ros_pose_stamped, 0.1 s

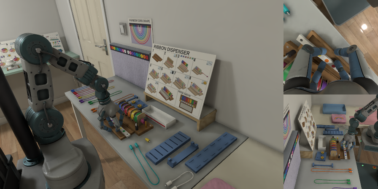R 299 247 24, 12 2 -99, -22 98 0, 41, tips 0 -30 156, 27 0 155, 0 29 156, -35 0 157. Base. Camera 157 -544 605, 33 82 -46, 91 -41 -9
pose: {position: {x: 0.2986, y: 0.2466, z: 0.0241}, orientation: {x: -0.110, y: 0.992, z: 0.006, w: 0.063}}
gripper: {position: 0.0406}
thumb: {thumb_x: 0.0000, thumb_y: -0.0304, thumb_z: 0.1562}
index: {index_x: 0.0274, index_y: 0.0000, index_z: 0.1554}
middle: {middle_x: 0.0000, middle_y: 0.0292, middle_z: 0.1557}
ring: {ring_x: -0.0351, ring_y: 0.0000, ring_z: 0.1570}
base: {forward: 0.0000, left: 0.0000, turn_left: 0.000}

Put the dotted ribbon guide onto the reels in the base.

pose: {position: {x: 0.2986, y: 0.2467, z: 0.0285}, orientation: {x: -0.110, y: 0.992, z: 0.006, w: 0.063}}
gripper: {position: 0.0366}
thumb: {thumb_x: 0.0000, thumb_y: -0.0286, thumb_z: 0.1558}
index: {index_x: 0.0257, index_y: 0.0000, index_z: 0.1552}
middle: {middle_x: 0.0000, middle_y: 0.0264, middle_z: 0.1550}
ring: {ring_x: -0.0267, ring_y: 0.0000, ring_z: 0.1547}
base: {forward: 0.0001, left: 0.0000, turn_left: 0.000}
